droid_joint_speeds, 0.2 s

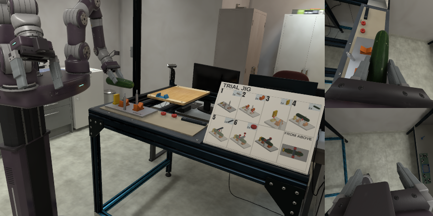R joints 34 -15 17 127 1 23 -23, 337 -375 326, 39 -26 -88, -24 -95 17, 94. L joints 89 1 41 128 61 49 15, 211 350 192, 66 -25 -71, -34 -94 2, 47. Torso joints 918. Base. Camera 821 -894 477, -25 92 -31, 96 28 4

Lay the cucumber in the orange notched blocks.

[-0.01, 0.00, 0.00, 0.00, -0.01, 0.00, 0.02, 0.00, -0.13, 0.11, 0.09, -0.13, 0.18, -0.06, -0.06, 0.56, 0.000, 0.000, 0.000, 0.00]
